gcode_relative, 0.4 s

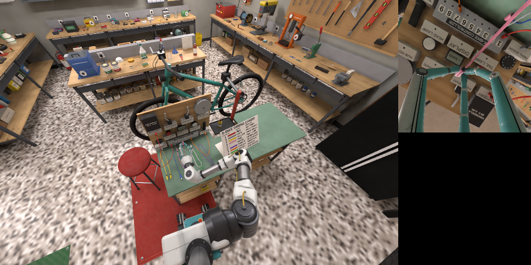R 605 -58 220, 99 1 -15, -1 100 1, 5, tips 0 -19 198, 3 1 200, -5 1 200. Base. Camera 11 -29 1167, 57 -17 -80, -30 -95 -1

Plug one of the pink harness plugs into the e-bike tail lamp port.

G91 G1 X18.1 Y8.6 Z86.3 A-0.2 B2.5 C-0.1 S17.8
M100 (thumb) 0.0 -3.0 1.0
M100 (index) 3.0 2.0 2.0
M100 (middle) -4.0 2.0 2.0
